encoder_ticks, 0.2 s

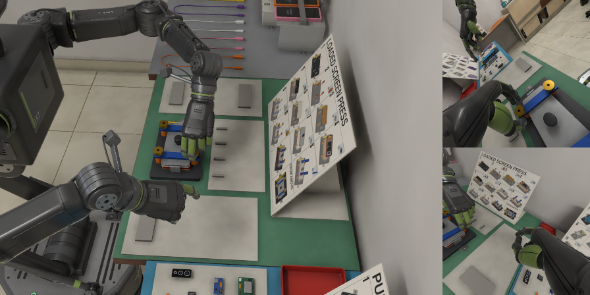R joints 115 77 -100 108 -78 61 -154, 467 -298 154, -6 32 -95, 98 19 0, 0, tips 32 78 94, 29 110 121, 5 40 64, -10 37 59, -22 37 54. L joints 92 17 -88 75 118 -65 -45, 492 -49 68, -1 -1 -100, 13 99 -1, 37, tips 15 -21 124, 24 -72 125, 6 -72 125, -10 -40 66, -22 -39 59. Torso joints 295. Base. Camera 607 -860 934, -3 69 -73, 100 6 1
3357,2925,915,3274,1163,2745,298,0,32,78,94,29,110,121,5,40,64,-10,37,59,-22,37,54,3099,2243,1045,2899,3386,1308,1537,37,15,-21,124,24,-72,125,6,-72,125,-10,-40,66,-22,-39,59,295,0,0,2048

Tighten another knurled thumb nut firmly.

3358,2925,915,3275,1163,2746,298,0,33,78,94,29,109,121,5,40,64,-10,37,59,-22,37,54,3124,2268,1032,2959,3357,1351,1647,37,15,-21,124,24,-73,125,7,-72,125,-10,-40,66,-21,-39,59,295,0,0,2048
